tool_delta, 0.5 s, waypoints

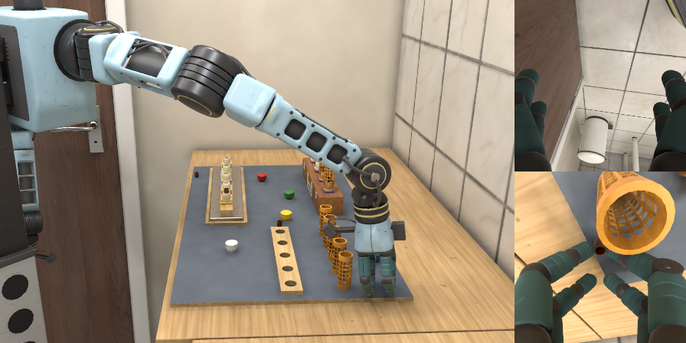R 223 532 874, 17 98 -5, 30 -1 95, 9, tips 19 -13 130, 19 13 130, -19 11 130, -19 -12 130. L -712 877 1454, -29 95 11, 7 14 -99, 112, tips 19 66 131, 19 -66 131, -19 -66 131, -19 66 131. Base. Camera 1463, 0 34 94, 100 0 0

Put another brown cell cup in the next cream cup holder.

R497500480500500500491t500503500i500495498m500495499r500506498 L500500500500501499500 B500500500
